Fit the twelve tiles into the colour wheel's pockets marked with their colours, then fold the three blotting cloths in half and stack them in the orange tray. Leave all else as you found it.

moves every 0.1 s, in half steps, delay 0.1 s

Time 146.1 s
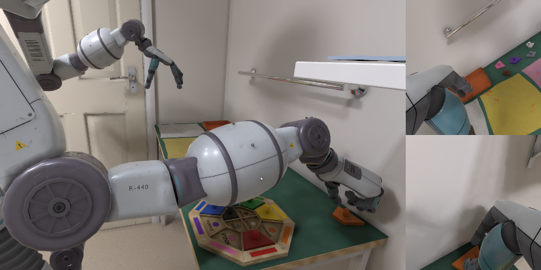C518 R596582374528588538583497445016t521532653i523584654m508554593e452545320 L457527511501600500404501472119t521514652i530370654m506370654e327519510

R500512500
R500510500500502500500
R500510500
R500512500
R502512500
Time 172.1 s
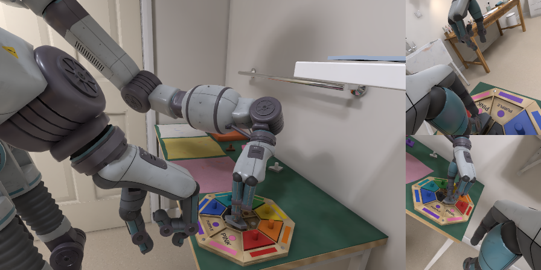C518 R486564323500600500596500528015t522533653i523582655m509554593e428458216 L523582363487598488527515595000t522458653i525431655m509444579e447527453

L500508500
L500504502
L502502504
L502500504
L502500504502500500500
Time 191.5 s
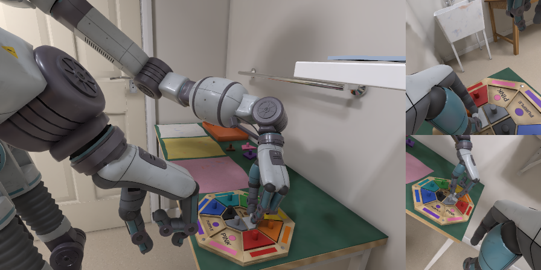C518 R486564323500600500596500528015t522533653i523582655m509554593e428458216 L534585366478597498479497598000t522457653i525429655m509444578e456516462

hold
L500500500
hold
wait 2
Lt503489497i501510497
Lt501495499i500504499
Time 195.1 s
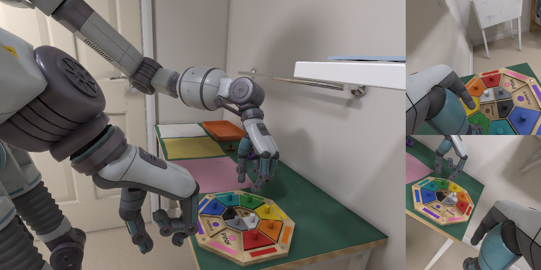C518 R486564322500600500596500528015t522533653i523582655m509554593e429457216 L533575388482598494444494582018t521469653i522415655m509446593e443516487

L497502566504466498500
L497502566504466498500
L497502566506468498500
L497500566506468498500
L497500566504466500500
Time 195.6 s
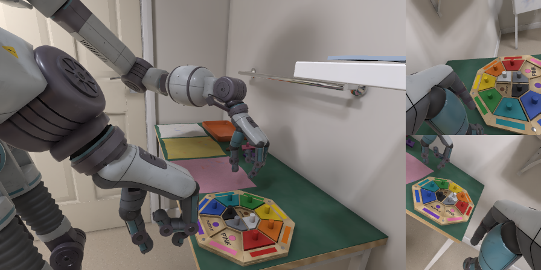C518 R486564323500600500596500528015t522533653i523582655m509554593e429457216 L533576406486599493421493561018t521469653i522415655m509446593e432516499

L497502566504466500500
L497502566506468498500
L497502564506468498500
L497502566506466498500
L497502566506466498500
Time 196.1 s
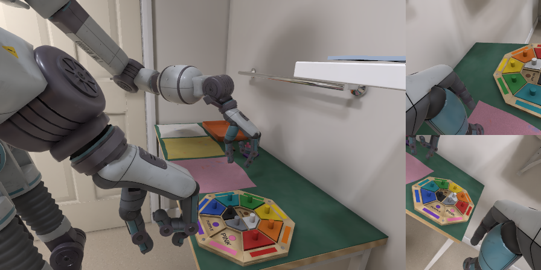C518 R486564323500600500596500528015t522533653i523582655m509554593e429457216 L532576424490599492406493533018t521469653i522415655m509446593e421518506

L497502566506468498500
L497500564504468498500e471502516
L499500566504466498500e473500514
L497502566506466498500
L497500566506466498500
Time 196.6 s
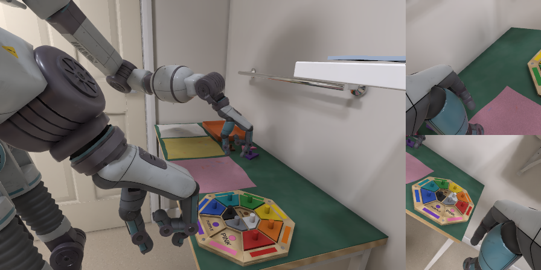C518 R486564323500600500596500528015t522533653i523582655m509554593e429457216 L532576442494600493400494502018t521469653i522415655m509446593e412519510

L495504565506468500500
L499502564506468498500
L499502564506466498500
L497502564506466500500
L497502564506466500500e490502505
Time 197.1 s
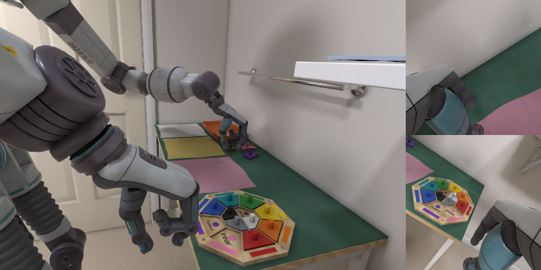C518 R486564323500600500596500528015t522533653i523582655m509554593e428458216 L532576459498600495404497471018t521469653i522415655m509446593e405521512

L497502566506466498500e490500505
L497502566506468498500
L499500564506468498500
L499502564506466500500
L499502564506466500500
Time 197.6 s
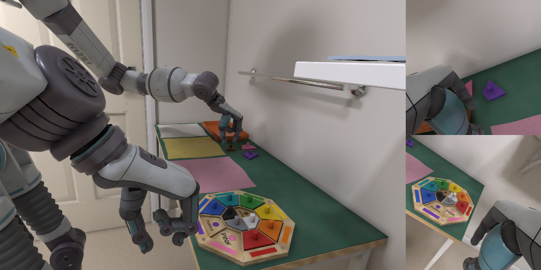C518 R486564323500600500596500528015t522533653i523582655m509554593e428458216 L531576477501600499417500444018t521469653i522415655m509446593e402521512

L502504558504470498500
L510510547504476498500e510502495
L515514533504486500500
L517510517
L512508505
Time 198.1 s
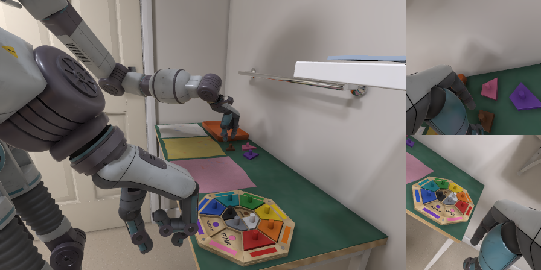C518 R486564323500600500596500528015t522533653i523582655m509554593e429457216 L533578491502600502433503426018t521469653i522415655m509446593e403522511

L506502500500500500500
hold
hold
hold
L500502500
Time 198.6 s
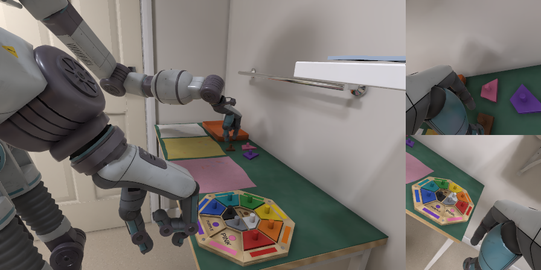C518 R486564323500600500596500528015t522533653i523582655m509554593e429457216 L534579492502600502433503426018t521469653i522415655m509446593e405523510

L500504500
L500508500
L500510500
L500510500
L500510500
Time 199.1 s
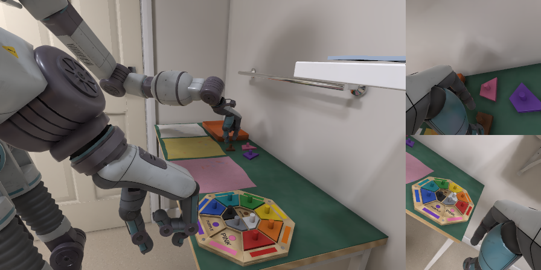C518 R486564323500600500596500528015t522533653i523582655m509554593e429457216 L534581492502600502433503426018t521469653i522415655m509446593e405523510

L500512500
L500512500
L500512500
L500512500
L500512500
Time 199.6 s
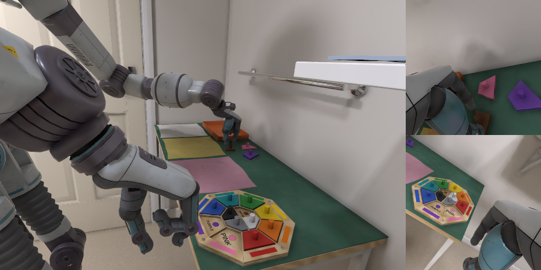C518 R486564323500600500596500528015t522533653i523582655m509554593e429457216 L534583492502600502433503426018t521469653i522415655m509446593e405524509

L500510500
L500510500
L500508500
hold
hold
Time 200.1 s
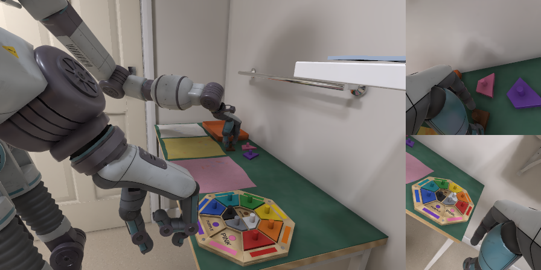C518 R486564323500600500596500528015t522533653i523582655m509554593e429457216 L534586492502600502433503426018t521469653i522415655m509446593e404525508

Lt500498500i500503500
Lt500495500i501506500
Lt500494500i501507500
Li501507500
Lt500496500i501507500
Lt500496500i501507500
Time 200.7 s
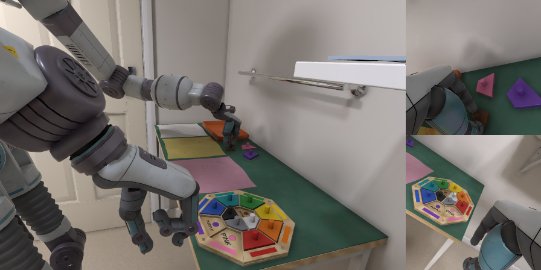C518 R486564323500600500596500528015t522533653i523582655m509554593e429457216 L534586492502600502433503426008t521463653i524423655m509446593e404525508

Lt500496500i501507500
Lt500496500i501507500
Lt500496500i500504500
L500502500t500497499i500505498m500500499
Lt501492497i502509496m500500497
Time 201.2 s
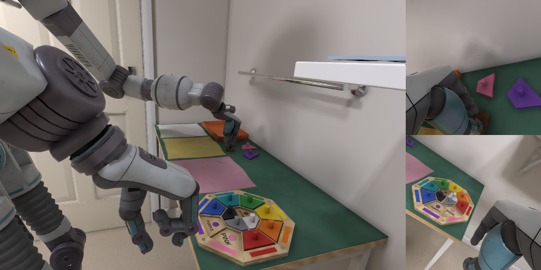C518 R486564323500600500596500528015t522533653i523582655m509554593e429457216 L534586492502600502433503426001t521460654i524430656m509446593e404525508

Lt501488496i502513495m500501496
Li502512496m500500496
Lm500500496
Lm500500496
Lm500500496
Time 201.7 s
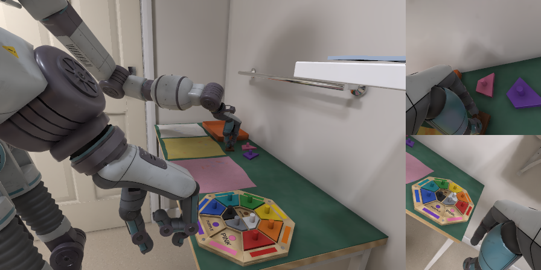C518 R486564323500600500596500528015t522533653i523582655m509554593e429457216 L534586492502600502433503426000t521459653i524431655m509446587e404525508

hold
Lm500500496
hold
Lt502489497m500500496
hold
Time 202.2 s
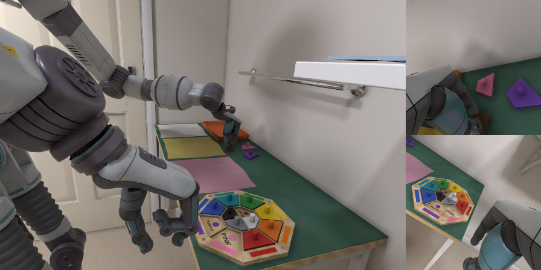C518 R486564323500600500596500528015t522533653i523582655m509554593e429457216 L534586492502600502433503426000t521459653i524431655m509446582e404525508

hold
L500492500m500498498
L500480500
L500462500
L499450492e503484514
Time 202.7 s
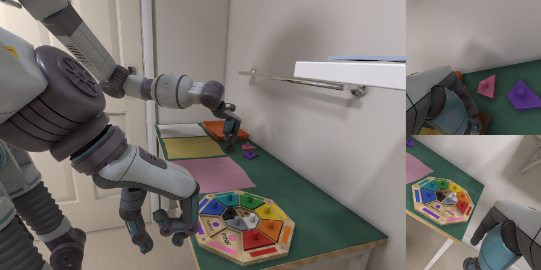C518 R486564323500600500596500528015t522533653i523582655m509554593e429457216 L534583492502600503433503426001t521459653i525431655m509444578e404524508

L500456468502510500500
L500472442502520500500
L498492424502524502500
L500496420502524502500
L500498418502526500500e511504491
